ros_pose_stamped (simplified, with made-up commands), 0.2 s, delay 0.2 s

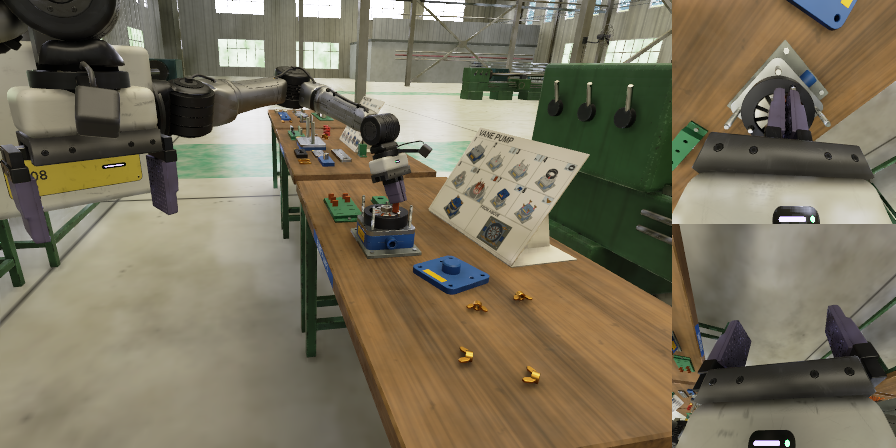R 519 -77 1131, 0 0 -100, 0 -100 0, 94. L 318 624 953, 37 3 -93, 5 -100 -1, 4. Camera 911 -175 1256, -66 66 -36, 70 72 2
right_pose: {position: {x: 0.5192, y: -0.0774, z: 1.1313}, orientation: {x: 1.000, y: 0.000, z: 0.000, w: 0.000}}
right_gripper: {position: 0.0940}
left_pose: {position: {x: 0.3177, y: 0.6237, z: 0.9526}, orientation: {x: -0.981, y: -0.024, z: -0.191, w: 0.009}}
left_gripper: {position: 0.0039}

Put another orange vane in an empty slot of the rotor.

right_pose: {position: {x: 0.5192, y: -0.0773, z: 1.1313}, orientation: {x: 1.000, y: -0.001, z: 0.000, w: 0.000}}
left_pose: {position: {x: 0.3168, y: 0.6242, z: 0.9459}, orientation: {x: -0.982, y: -0.025, z: -0.189, w: 0.005}}
left_gripper: {position: 0.0000}
